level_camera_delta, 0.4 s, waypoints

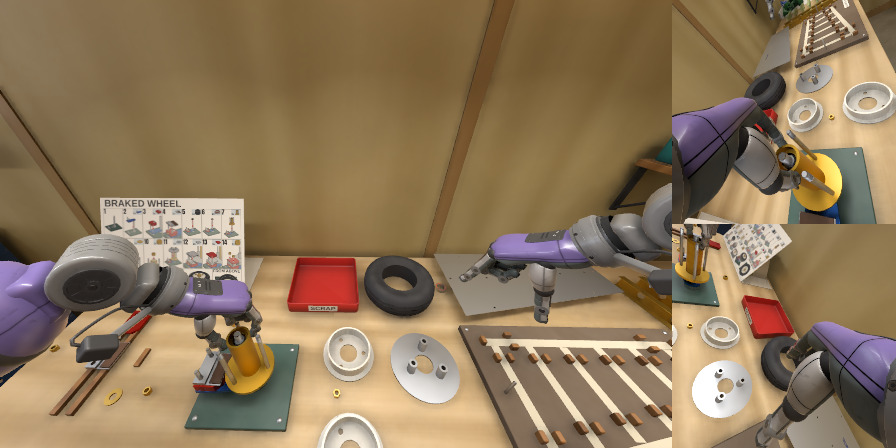R 276 306 257, 1 100 1, -68 0 73, 70, tips 15 -13 123, 15 101 125, 6 43 75, -10 40 66. L -171 378 223, 1 100 0, -88 1 -47, 20, tips 16 -22 124, 16 -70 125, 7 -45 63, -10 -43 55. Base. Head 1 33. Camera 1374, 0 54 84, 100 0 0

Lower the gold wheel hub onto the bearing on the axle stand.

R500500500500500500499t500500500i500504499m500500500r500500500 L501502501500500500485t503472491i503526491m500500500r500500500 B500500500 E501499
